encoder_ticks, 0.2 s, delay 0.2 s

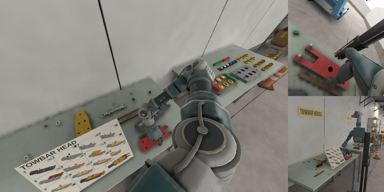R joints 68 68 -121 112 -85 67 52, 215 -278 55, -1 -1 -100, -97 23 1, 79, tips 15 -1 124, 23 94 125, 6 94 126, -10 40 66, -22 40 59. Torso joints 885. Base. Head -45 50. Camera 106 -60 752, 45 -45 -77, -71 -70 0
2819,2818,676,3318,1079,2814,2635,79,15,-1,124,23,94,125,6,94,126,-10,40,66,-22,40,59,885,0,0,2048,1533,2617

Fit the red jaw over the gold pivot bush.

2806,2815,676,3308,1080,2795,2633,80,15,-1,124,23,94,125,6,94,125,-10,40,66,-22,40,58,885,0,0,2048,1534,2617
